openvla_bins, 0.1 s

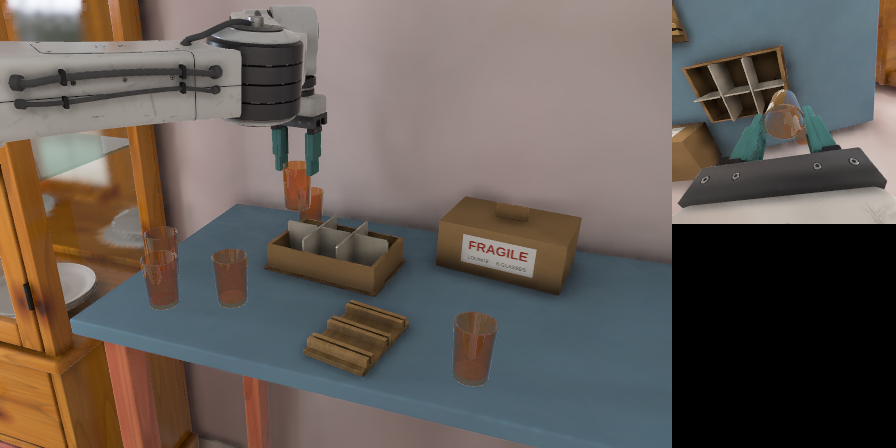R -68 -103 993, -1 92 40, -89 -18 41, 52. Base. Camera 461, 0 -92 -39

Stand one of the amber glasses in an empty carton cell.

134 130 127 128 128 128 127 128 128 128
